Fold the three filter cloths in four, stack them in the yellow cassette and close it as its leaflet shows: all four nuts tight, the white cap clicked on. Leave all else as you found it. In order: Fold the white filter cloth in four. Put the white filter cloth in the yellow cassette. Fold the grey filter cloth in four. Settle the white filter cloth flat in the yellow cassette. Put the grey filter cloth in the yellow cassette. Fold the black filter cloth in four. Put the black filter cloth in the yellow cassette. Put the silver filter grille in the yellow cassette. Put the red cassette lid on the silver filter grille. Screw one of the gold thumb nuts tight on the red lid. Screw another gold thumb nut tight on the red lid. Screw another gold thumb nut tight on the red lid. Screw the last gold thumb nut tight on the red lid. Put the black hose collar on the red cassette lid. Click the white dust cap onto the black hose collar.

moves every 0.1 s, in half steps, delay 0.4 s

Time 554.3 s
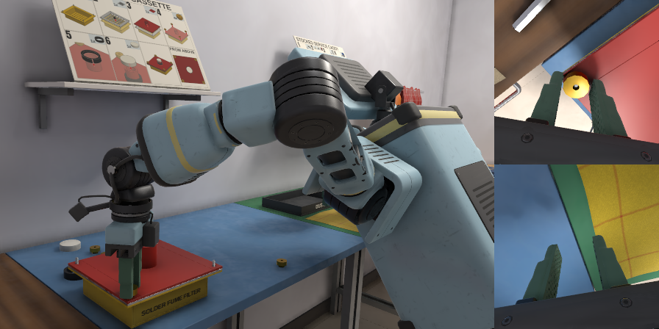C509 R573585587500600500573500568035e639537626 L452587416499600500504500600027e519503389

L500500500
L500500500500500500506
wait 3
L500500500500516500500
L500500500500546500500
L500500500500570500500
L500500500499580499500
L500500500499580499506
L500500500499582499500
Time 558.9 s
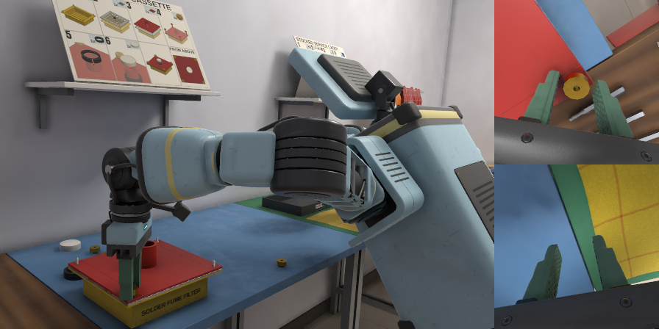C509 R573585587500600500573500568035e639537626 L452587416500600499514500401038e520520379

L500500500500400500500
L500500500501400501500
L500500500501400501500
L500500500501400501500
L500500500500400500500
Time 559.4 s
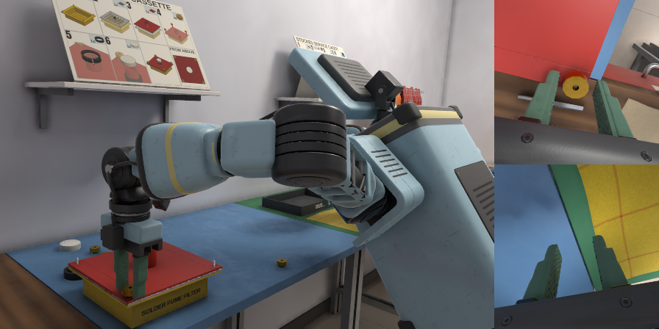C509 R573585587500600500573500568035e639537626 L452587416500600500588500452038e520516381

L500500500500400500500
L499500501501398501500
L499500501501398501500
L500500500501400501500
L499500499501398501500
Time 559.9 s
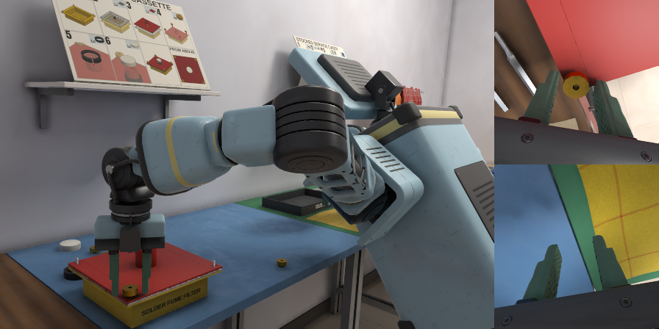C509 R573585587500600500573500568035e639537626 L452587416500600500591500542038e520510384

L500500500503398500500
L500498500501426499500
L500498500500466500500
hold
hold
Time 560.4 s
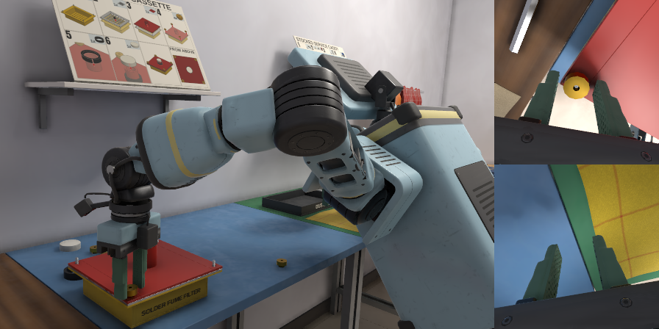C509 R573585587500600500573500568035e639537626 L452587416500600500519500598038e519504388

hold
L501500501500500500496
hold
L500500500500500500496
L500500500500502500496
L500500500500500500496
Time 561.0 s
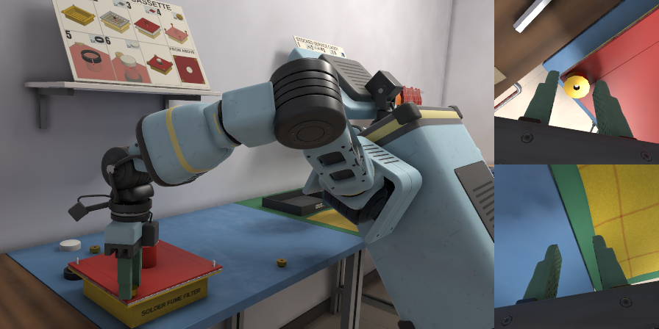C509 R573585587500600500573500568035e639537626 L452586416500600500504500600038e519503389

L500500500500500500496
L500500500500500500496
L500500500500500500496
hold
L500500500500500500496
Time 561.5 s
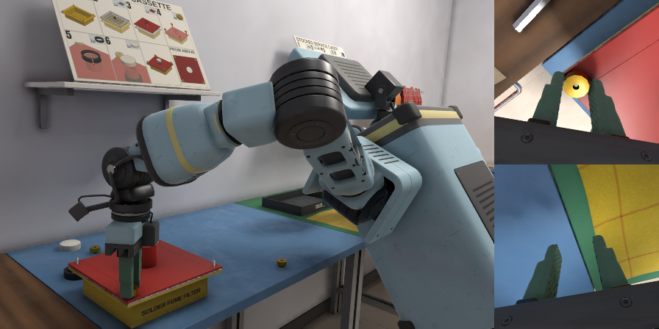C509 R573585587500600500573500568035e639537626 L452586416500600500504500600027e519503389

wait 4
L500500500500508500500
L500500500500536500500
L500500500500566500500
L500502500499580499500
L500502500499580499506
L500502500499580499500
L500502500499582499500
